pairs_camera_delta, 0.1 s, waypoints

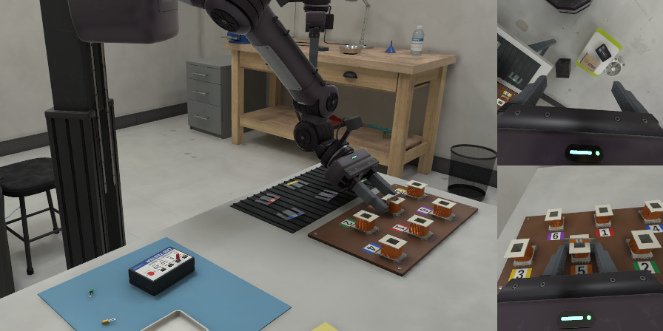R 270 71 936, 64 67 -39, -68 25 -69, 47. L 168 -277 1255, -1 93 36, 13 -35 93, 110. Camera 1221, 1 -93 -36

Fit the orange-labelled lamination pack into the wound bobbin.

R: position x=-1 y=+0 z=+0 rotation rx=+0.0 ry=+0.0 rz=+0.1 grip=+13 | L: position x=+0 y=+0 z=+0 rotation rx=+0.0 ry=+0.0 rz=-0.1
